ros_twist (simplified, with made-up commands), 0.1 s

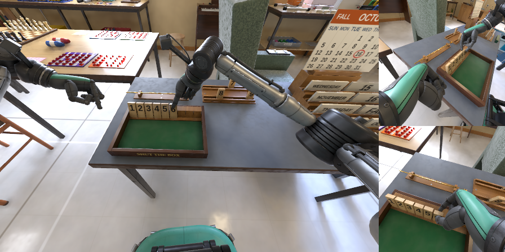R 590 9 74, -21 46 -86, 94 -13 -31, 6, tips 15 31 124, 16 59 126, 7 45 63, -10 42 56, -22 42 51. L 573 272 84, -53 -48 -70, -75 65 13, 0, tips 21 -44 81, 18 -48 125, 6 -43 74, -10 -40 66, -22 -39 60. Base. Head -5 33. Camera 220 -8 387, 63 -7 -77, -8 -100 3

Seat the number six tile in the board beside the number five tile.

right_twist: {linear: {x: 0.105, y: -0.148, z: 0.070}, angular: {x: 0.12, y: -0.18, z: 0.00}}
right_gripper: {position: 0.015}
right_thumb: {thumb_x: 0.000, thumb_y: -0.017, thumb_z: 0.000}
right_index: {index_x: -0.001, index_y: 0.037, index_z: 0.000}
right_middle: {middle_x: 0.000, middle_y: -0.005, middle_z: 0.021}
right_ring: {ring_x: 0.000, ring_y: -0.006, ring_z: 0.021}
right_little: {little_x: 0.000, little_y: -0.011, little_z: 0.027}
left_twist: {linear: {x: 0.000, y: 0.000, z: 0.000}, angular: {x: 0.00, y: 0.00, z: 0.00}}
left_gripper: {position: 0.000}
left_thumb: {thumb_x: 0.000, thumb_y: 0.000, thumb_z: 0.000}
left_index: {index_x: 0.000, index_y: 0.000, index_z: 0.000}
left_middle: {middle_x: 0.000, middle_y: 0.000, middle_z: 0.000}
left_ring: {ring_x: 0.000, ring_y: 0.000, ring_z: 0.000}
left_little: {little_x: 0.000, little_y: 0.000, little_z: 0.000}
cmd_vel: {linear: {x: 0.000, y: 0.000}, angular: {z: 0.00}}
head: {pan: 0.00, tilt: 0.00}
